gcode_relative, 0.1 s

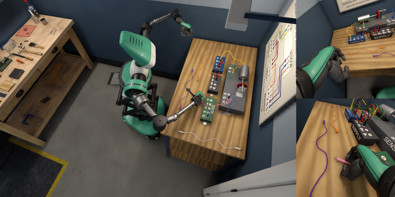R 515 -96 3, -30 25 -92, 69 73 -2, 9, tips 17 30 106, 18 65 108, 6 44 75, -10 40 66, -21 39 60. L 420 388 229, 0 -34 -94, -100 -8 3, 9, tips 17 -30 107, 18 -64 108, 6 -43 75, -10 -40 66, -22 -39 60. Base. Camera 367 -881 1347, -16 48 -86, 99 12 -11

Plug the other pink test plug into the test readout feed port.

T1 G91 G1 X0.1 Y0.1 Z-2.3 A0.0 B0.0 C0.0 S9.9
T2 G91 G1 X0.0 Y0.0 Z0.0 A0.0 B0.0 C0.0 S8.7
